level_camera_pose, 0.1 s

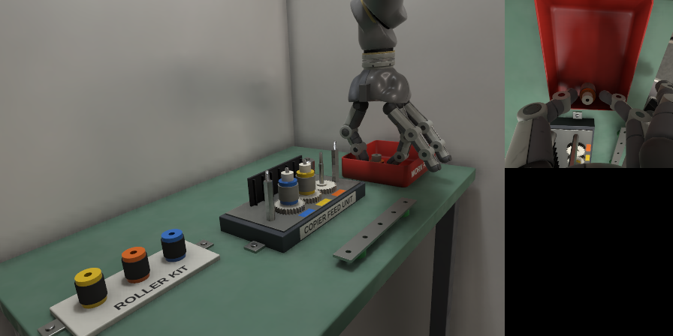R 235 227 739, 0 100 0, 74 0 -67, 38, tips 0 -32 176, 30 116 163, 0 29 178, -30 116 163. Camera 276, -3 30 96, 100 9 0
R559557435500600500574500433038t500500500i500500500m500500500r500500500

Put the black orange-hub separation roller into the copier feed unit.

R558546434500600500574500433039t500499500i500507494m500501500r500508494
